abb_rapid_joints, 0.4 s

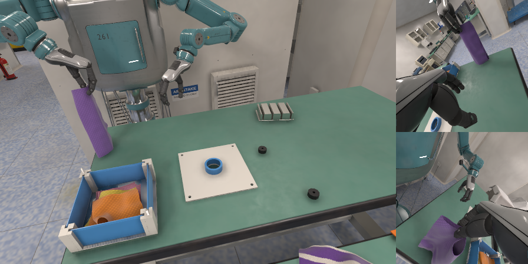R joints 90 47 -91 117 -82 53 157, 386 -84 236, 0 -1 -100, 3 100 -1, 0, tips 16 42 126, 22 54 127, 5 51 127. L joints 13 61 -31 136 51 -55 6, 345 186 142, 5 -6 -100, -65 75 -8, 62, tips 15 -8 124, 21 -85 125, 4 -86 125. Torso joints 366. Base. Camera 1102 175 503, -81 10 -57, 18 98 -8
T_ROB_R: MoveAbsJ [90.2,46.7,-91.2,117.0,-81.6,52.8,157.1], vmax, fine, tool0;
T_ROB_R: g_MoveTo 0.0;
T_ROB_R: Set_thumb [15.6,42.2,125.8];
T_ROB_R: Set_index [22.0,54.1,126.5];
T_ROB_R: Set_middle [5.1,51.3,126.8];
T_ROB_L: MoveAbsJ [12.5,61.5,-31.1,136.1,51.2,-54.7,6.1], vmax, fine, tool0;
T_ROB_L: g_MoveTo 62.5;
T_ROB_L: Set_thumb [14.8,-8.2,124.1];
T_ROB_L: Set_index [21.0,-85.4,125.2];
T_ROB_L: Set_middle [4.3,-86.0,125.4];
Set_torso [366.1];
Set_base [0.0,0.0,0.0];

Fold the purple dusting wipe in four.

T_ROB_R: MoveAbsJ [88.4,41.5,-92.5,115.1,-85.8,50.3,161.0], vmax, fine, tool0;
T_ROB_R: Set_thumb [17.0,67.0,116.4];
T_ROB_R: Set_index [19.8,38.4,120.0];
T_ROB_R: Set_middle [5.1,41.6,121.6];
T_ROB_L: g_MoveTo 62.6;
T_ROB_L: Set_thumb [15.0,-8.5,124.1];
T_ROB_L: Set_index [21.0,-85.9,125.2];
T_ROB_L: Set_middle [4.4,-85.9,125.5];
